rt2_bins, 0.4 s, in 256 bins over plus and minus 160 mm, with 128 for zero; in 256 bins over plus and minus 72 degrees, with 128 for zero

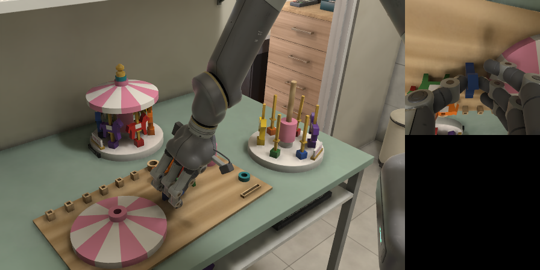R 573 -101 69, 32 1 -95, 34 93 12, 11, tips 0 -19 176, 30 25 178, 0 15 179, -30 25 178. Base. Camera 273 569 635, 29 -82 -50, -94 -34 1

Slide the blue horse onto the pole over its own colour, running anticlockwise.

0 128 128 134 128 128 128 255 128 128 128 128 128 128 128 128 128 128 128 128 128 128 128
